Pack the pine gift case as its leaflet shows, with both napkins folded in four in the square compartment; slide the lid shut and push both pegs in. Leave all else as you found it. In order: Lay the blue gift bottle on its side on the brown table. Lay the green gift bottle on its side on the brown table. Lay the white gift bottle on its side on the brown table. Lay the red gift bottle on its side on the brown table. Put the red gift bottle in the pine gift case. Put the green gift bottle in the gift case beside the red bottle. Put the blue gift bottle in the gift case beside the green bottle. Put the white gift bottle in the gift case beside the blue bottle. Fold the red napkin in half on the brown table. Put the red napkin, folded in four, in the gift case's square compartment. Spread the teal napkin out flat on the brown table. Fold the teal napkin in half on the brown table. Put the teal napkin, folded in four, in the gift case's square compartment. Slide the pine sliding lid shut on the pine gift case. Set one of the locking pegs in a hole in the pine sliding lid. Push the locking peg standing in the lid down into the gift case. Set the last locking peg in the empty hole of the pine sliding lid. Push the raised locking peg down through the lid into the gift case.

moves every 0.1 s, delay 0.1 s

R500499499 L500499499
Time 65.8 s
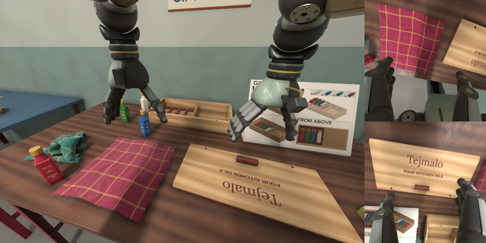C529 R552549325501600500401501510126t500425645i523574647m500574647r477574647e588481256 L467541333500600501600500490126t500576645i523426647m500426647r477426647e425478269 E506529

R500498499
R500496499e499497501 L500496499e501497501
R500492499e500493502 L500492499e500493501
R500489499e500489502 L500488499e500489502
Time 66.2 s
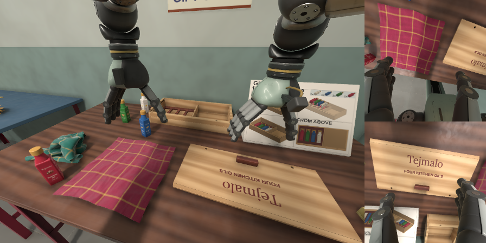C529 R552549325501600500401501510126t500425645i523574647m500574647r477574647e587481255 L467540333500600500600500490126t500576645i523426647m500426647r477426647e426478268 E506529

R500486499e500486502 L500486498e500486502
R500482499e500483501 L500482499e500483502
R499479499e499480501 L499479499e501480501
R499476499e498478501 L499476499e503478500
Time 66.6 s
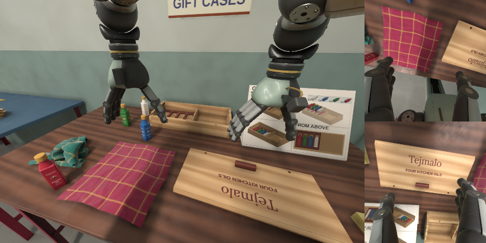C529 R552549325500600500401500510126t500425645i523574647m500574647r477574647e587482255 L468540333500600501600500490126t500576645i523426647m500426647r477426647e425479269 E506529

R500473499e496477500 L500473499e506477499
R500474498e497478500 L500474499e505478500
R500477498e498479501 L500477499e503479500
R500478499e499479502 L500478499e501479501
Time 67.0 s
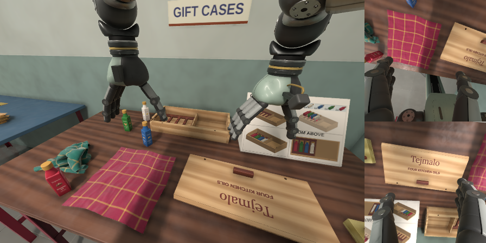C529 R552548325500600500401500510126t500425645i523574647m500574647r477574647e586482255 L467539333500600501600500490126t500576645i523426647m500426647r477426647e427478268 E506529

R500479499e500480502 L500479499e500480502
R500479499e499479502 L500479499e500480502
R500479499e499480502 L500479498e501480501
R499479499e499480502 L500479498e501480501
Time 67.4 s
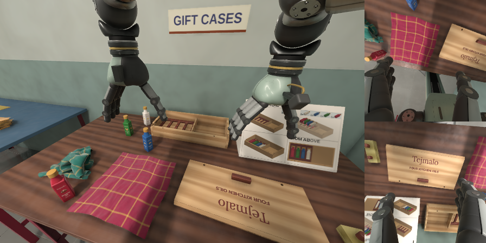C529 R552548325501600500401501510126t500425645i523574647m500574647r477574647e586480255 L467539333500600501600500490126t500576645i523426647m500426647r477426647e427477268 E506529

R499480499e500480502 L499480499e500480502
R500479499e500479501 L499479499e500479502
R500478499e499479501 L500478499e502479501
R500478499e499480501 L500478499e502480501
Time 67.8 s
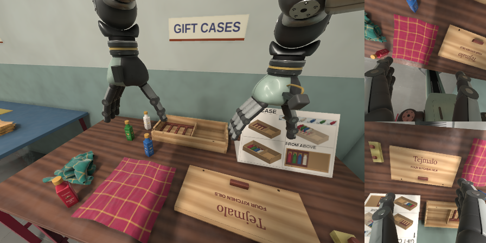C529 R552548325501600500401501511126t500425645i523574647m500574647r477574647e586482255 L467539333500600500600500490126t500576645i523426647m500426647r477426647e427478268 E506529

R500479499e499480502 L500479499e501480502
R500478499e499479502 L500478499e501479502
R499478499e500479502 L500478499e501479502
R499478498e499479501 L500478498e502479501
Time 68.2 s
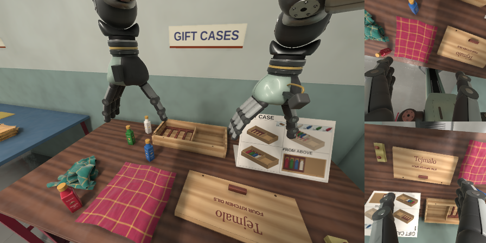C529 R552547325501600500401500510126t500425645i523574647m500574647r477574647e586482255 L467539333500600501600500490126t500576645i523426647m500426647r477426647e427478268 E506529

R500479498e499480501 L500479498e501480501
R500479499e500480502 L500479499e500480502
R500479499e499480502 L499479499e501480502
R500479499e499480501 L499479499e501480501
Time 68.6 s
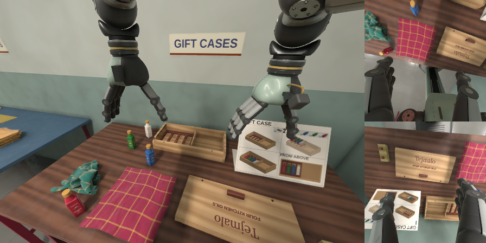C529 R552548325500600500401500510126t500425645i523574647m500574647r477574647e586482255 L467539333500600501600500490126t500576645i523426647m500426647r477426647e427478268 E506529

R500480499e500480501 L500480499e500480502
R500479498e500480502 L500479498e500480502
R500478498e499479502 L500478498e502479501
R500478499e499479502 L500477499e502479501
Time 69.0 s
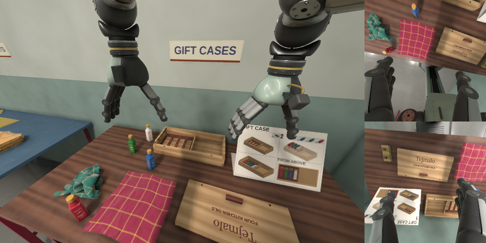C529 R552548325501600500401501510126t500425645i523574647m500574647r477574647e587482255 L467539333500600501600500490126t500576645i523426647m500426647r477426647e427479268 E506529

R500479499e499479502 L500479499e501480502
R499478499e498479502 L500478499e501479502
R499477499e498479501 L500478499e502479501
R500478498e499480501 L499478498e502480501
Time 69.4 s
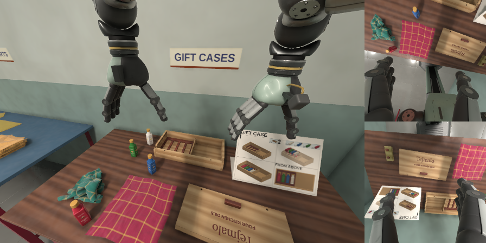C529 R552548325501600500401501510126t500425645i523574647m500574647r477574647e586482255 L467539333500600501600500490126t500576645i523426647m500426647r477426647e427478268 E506529

R500479498e500481502 L499479498e501480501
R500480498e500480502 L500480498e500480502
R500479499e499479502 L500480499e500480502
R500479499e499479502 L500479499e501480502
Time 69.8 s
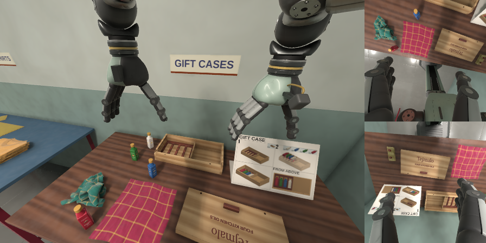C529 R552548325501600500401501510126t500425645i523574647m500574647r477574647e586482255 L467539333500600501600500490126t500576645i523426647m500426647r477426647e427478267 E506529

R499481499e501481503 L500481499e499481503
R499484499e503481504 L500484498e496481505
R500488498e503486503 L500488498e497486504
R500491498e501491502 L500491499e500491502
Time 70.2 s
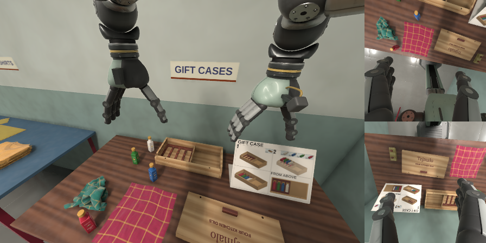C529 R552549325501600500401501510126t500425645i523574647m500574647r477574647e587482255 L467541333500600500600500490126t500576645i523426647m500426647r477426647e426479268 E506529

L499495499e502496501
R500497499
hold
hold
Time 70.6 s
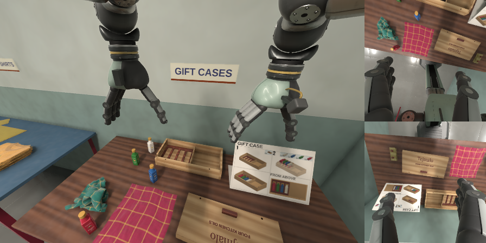C529 R552550325501600500401501510126t500425645i523574647m500574647r477574647e588481255 L467541333500600500600500490126t500576645i523426647m500426647r477426647e425478268 E506529

hold
E494507
E475528
E450556
E433575
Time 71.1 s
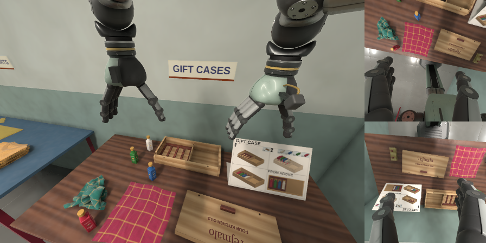C531 R549549327501600500400501508126t500425645i523574647m500574647r477574647e587480258 L464540332500600500600500493126t500576645i523426647m500426647r477426647e424477266 E505531

E435573
E455550
hold
hold
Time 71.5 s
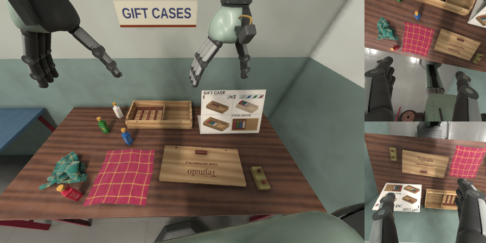C547 R525543338500600500401501484126t500425645i523574647m500574647r477574647e577475281 L441535323500600500599500517126t500576645i523426647m500426647r477426647e417472250 E491547

hold
hold
hold
hold
R491508500502498502500t500501500i500499500m500499500r500499500 L498508497500496500500t500498500i500502500m500502500r500502500
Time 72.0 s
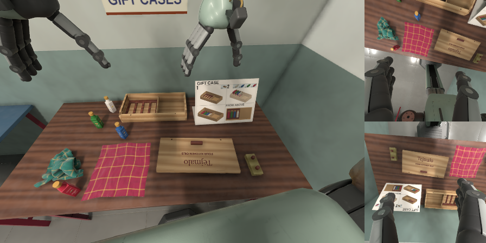C550 R519542340500600500402501478126t500425645i523574647m500574647r477574647e575474285 L436534321500600500597500522126t500576645i523426647m500426647r477426647e416471246 E488550

R482517503503495504500t500505500i500495500m500495500r500495500 L495518495500491500500t500495500i500505500m500505500r500505500e480507501
R473527505504492506500t500508500i500492500m500492500r500492500 L491529493500486500500t500492500i500508500m500508500r500508500e470512502
R466533507505490507500t500510500i500490500m500490500r500490500 L488535492500483500500t500490500i500510500m500510500r500510500e465517504
R462536507506490508500t500510499i500490499m500490499r500490499e506525534 L486539492500481500500t500490500i500510500m500510500r500510500e464520505
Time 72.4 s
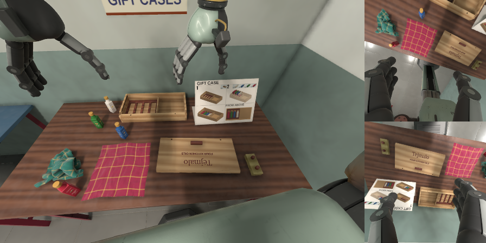C550 R510551342494600505405496470118t500431645i523567647m500567647r477567647e577478291 L433543319499600500593500537118t500569645i523433647m500433647r477433647e408474247 E488550

R463536507506490509500t500508499i500490499m500490499r500490499 L487538492501481500500t500491500i500510500m500510500r500510500e468519504
R464536507506489509500t500507500i500490500m500490500r500490500 L488538491501482500500t500493500i500511500m500511500r500511500
R465535507507489509500t500506500i500489500m500489500r500489500 L489538490500482500500t500494500i500511500m500511500r500511500
R464536507507490509500t500507500i500489500m500489500r500489500 L489538491500481500500t500494500i500511500m500511500r500511500
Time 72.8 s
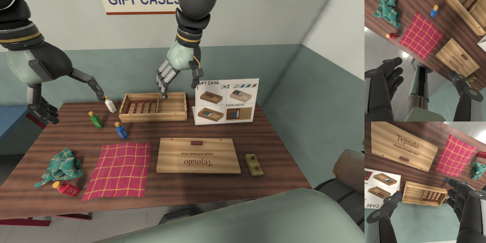C550 R494568346481598511412488455096t500440645i523554647m500554647r477554647e578487304 L428561316500600501579500561095t500559646i523446647m500446647r477446647e394482247 E488550

R464536507507490509500t500508500i500489500m500489500r500489500 L489538492500481500500t500493500i500511500m500511500r500511500
R464537508507490508500t500508499i500495500m500495500r500495500 L488538492500481500500t500492499i500511500m500511500r500511500
R464536508507490508500t500509499i500495500m500495500r500495500e482520521 L488538492500482500500t500491499i500510500m500510500r500510500e483518503
R464536508508490508500t500510500e480521520 L488538491500482500500t500490500i500505500m500505500r500505500
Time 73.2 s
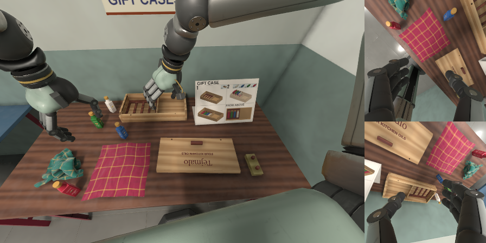C550 R477584350468593516421483441078t500448645i523544647m500544647r477544647e573496314 L422578313500600500558500581075t500552645i523459647m500459647r477459647e384491249 E488550

R465536508508490508500t500501500e479523520 L489537491500482500500t500490500i500503500m500503500r500503500
R465537508509490507500t500510500i500492500m500492500r500492500 L489538491500481500500t500490500
R465537509509491507500t500501500i500499500m500499500r500499500 L489538492500481500500t500499500i500503500m500503500r500503500
R465537509509491507500t500503500i500501500m500501500r500501500 L488539491500481500500t500491499i500507499m500507499r500507499e484527506
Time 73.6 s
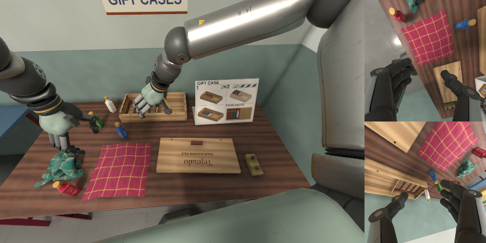C550 R463598353457588521431483429068t500454645i523540646m500540646r477540646e564505323 L418593310500600500537500593062t500543645i523463647m500463647r477463647e377500251 E488550

R465537509510491507500t500501500 L489538492500482500500t500498500i500501500m500501500r500501500e482531506
R464538509510491507500 L489538491500482501500t500497500i500500499m500500499r500500499e482534506
R464538509510491507500 L489538491500482501500i500497500m500497500r500497500
R465537509511492507500e473537510 L489538492501482500500t500499500e486532502
